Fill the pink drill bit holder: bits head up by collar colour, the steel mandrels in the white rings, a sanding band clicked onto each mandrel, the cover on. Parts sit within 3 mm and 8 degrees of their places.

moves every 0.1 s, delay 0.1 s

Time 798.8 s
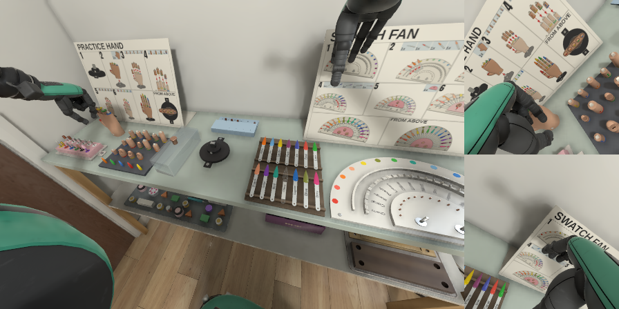C547 R552538344500600500540500592096t515488623i521606624m504606625r487607622l472604602e593523260 L389566362487598514457507410005t515467624i515439626m507456574r490460566l478461560e391570270

L558500515500520499500
L558501517500520499500
L558500518500520499500
L558500519500520499500
L557500519501519499500
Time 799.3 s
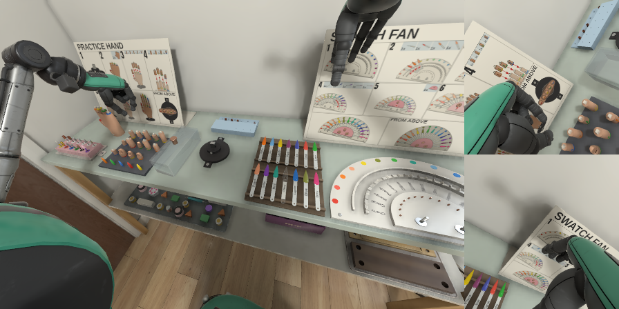C547 R552538344500600500540500592096t515488623i521606624m504606625r487607622l472604602e593523260 L418566370492598517429507430005t515467624i515439626m507456574r490460566l478461560e391561278

L556501519501519499500
L556501519500519498500e519490531
L556501519500519498500e532503537
L558501519501519498500
L558501519501518499500
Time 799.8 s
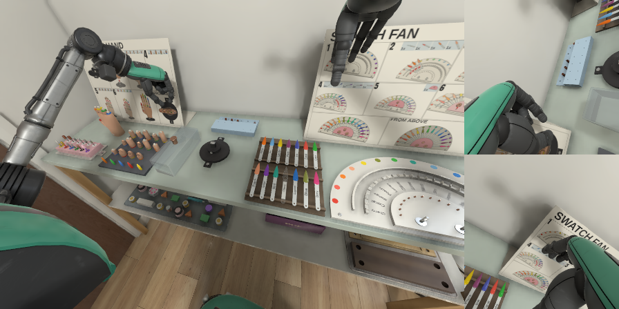C547 R552537344500600500540500592096t515488623i521606624m504606625r487607622l472604602e593523260 L446566380499598518410507456005t515467624i515439626m507456574r490460566l478461560e402557294

L557501519501517500500
L557503518501517500500
L555508518501516500500
L550520516500515500500
L543533514501515500500
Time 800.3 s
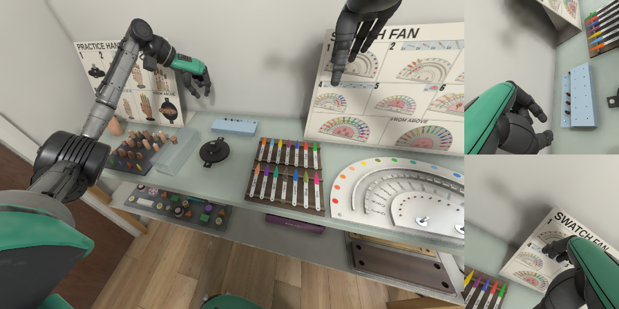C547 R552537344500600500540500592096t515488623i521606624m504606625r487607622l472604602e593523260 L474569390505598518402508484005t515467624i515439626m507456574r490460566l478461560e426556310

L530544510501513500500
L517548506501511500500
L506542502500507500500
L502531500
L500516500
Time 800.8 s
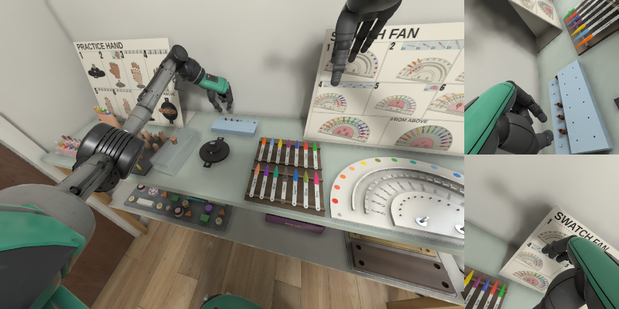C547 R552538344500600500540500592096t515488623i521606624m504606625r487607622l472604602e593523260 L485589394508598517400508503005t515467624i515439626m507456574r490460566l478461560e436559311

L499507499
hold
hold
hold
L500500501
L500502502
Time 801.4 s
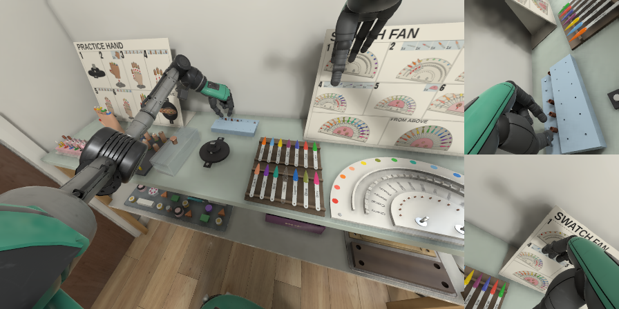C547 R552537344500600500540500592096t515488623i521606624m504606625r487607622l472604602e593523260 L485592393508598517400508503005t515467624i515439626m507456574r490460566l478461560e435560311

L500503503
L500505502
L500505501
L500506499
L500505499
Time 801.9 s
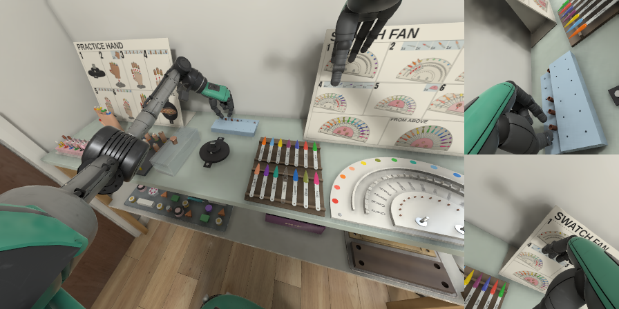C547 R552538344500600500540500592096t515488623i521606624m504606625r487607622l472604602e593523260 L485594395508598517400508503005t515467624i515439626m507456574r490460566l478461560e437560311

L500505499
L500504500
hold
L500501500
hold
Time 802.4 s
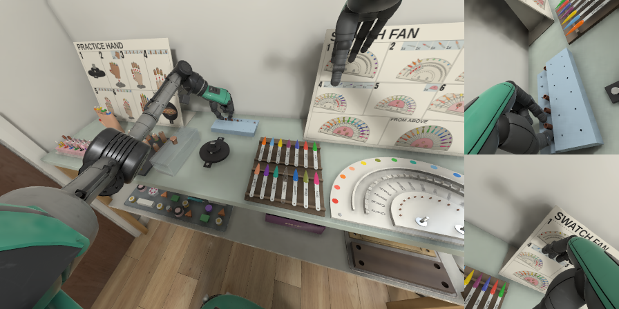C547 R552537344500600500540500592096t515488623i521606624m504606625r487607622l472604602e593523260 L485597395508598517400508503005t515467624i515439626m507456574r490460566l478461560e437561311

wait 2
L501499499
Lt500497500i500503500
Lt501495500i501505500
Li501505500
Lt500496500i501506500
